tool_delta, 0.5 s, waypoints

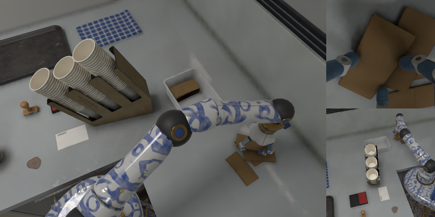R 330 807 315, 1 100 -2, -23 -2 -97, 59, tips 0 -41 147, 29 20 146, -29 20 146. Base. Camera 831, -2 86 52, 100 3 0

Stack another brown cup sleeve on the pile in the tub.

R455477411501500437485t500513497i491491497m509491497 B500500500
